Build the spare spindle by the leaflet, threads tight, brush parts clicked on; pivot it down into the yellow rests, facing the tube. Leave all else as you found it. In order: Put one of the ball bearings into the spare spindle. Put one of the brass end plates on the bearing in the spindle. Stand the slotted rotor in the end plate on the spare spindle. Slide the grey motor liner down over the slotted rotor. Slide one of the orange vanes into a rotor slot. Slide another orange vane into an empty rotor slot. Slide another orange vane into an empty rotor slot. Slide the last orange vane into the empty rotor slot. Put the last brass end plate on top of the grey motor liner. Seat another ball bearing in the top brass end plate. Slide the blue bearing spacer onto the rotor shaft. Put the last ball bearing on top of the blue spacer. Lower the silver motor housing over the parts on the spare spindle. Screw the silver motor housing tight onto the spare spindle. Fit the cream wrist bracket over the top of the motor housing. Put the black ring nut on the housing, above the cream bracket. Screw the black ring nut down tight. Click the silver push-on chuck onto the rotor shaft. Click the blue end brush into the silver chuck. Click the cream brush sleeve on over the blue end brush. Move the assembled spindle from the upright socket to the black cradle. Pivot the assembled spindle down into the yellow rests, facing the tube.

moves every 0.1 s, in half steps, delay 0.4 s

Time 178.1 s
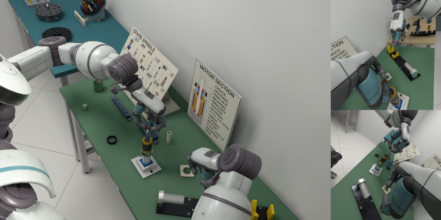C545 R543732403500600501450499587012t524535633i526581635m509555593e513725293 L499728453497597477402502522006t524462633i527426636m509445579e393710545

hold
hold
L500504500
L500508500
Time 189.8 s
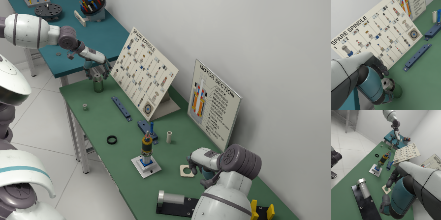C545 R543732403500600501450499587012t524535633i526581635m509555593e513725293 L432762571500600500403500474050t522477653i533407655m509407654e299679539

Lt500495500i500507500m500505500
Lt500496500i500506500m500505500
Lt500496500i500507500m500505500
Lt500495500i500507500m500505500
Lt500495500i500507500m500505500
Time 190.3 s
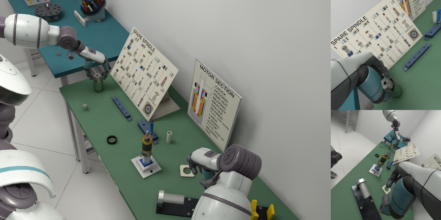C545 R543732403500600501450499587012t524535633i526581635m509555593e513725293 L432762571500600500404500474040t522473653i533413655m509412654e299679539

Lt499500500i500507500m500505500
Li500501499m500505500
Lt500497500i500504499m500501500
Lt501484496i499508497m500504498
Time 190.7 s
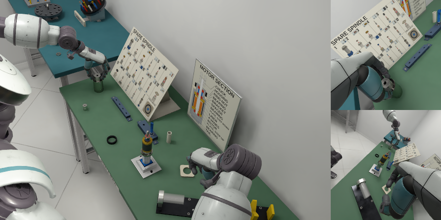C545 R543732403500600501450499587012t524535633i526581635m509555593e513725293 L432762571500600500404500474029t522469654i533421655m509418655e299679539

Lt502473493i498514496m500509496
Lt502474492i498514495m499510495
Li497515496m499510496
hold
hold
